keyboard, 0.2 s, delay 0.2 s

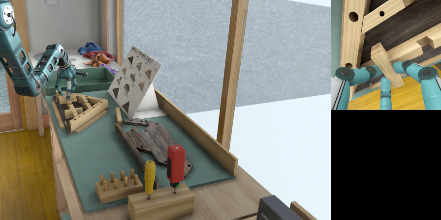R -467 646 1661, -7 100 -3, -58 -6 -81, 17, tips 0 -14 149, 18 11 152, -13 8 150. Base. Camera 725, 2 39 92, 100 -4 0

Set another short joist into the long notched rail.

> d4 f1 w2 k1 j2 x15 thumb 0 -1 1 index -1 0 0 middle 0 1 1
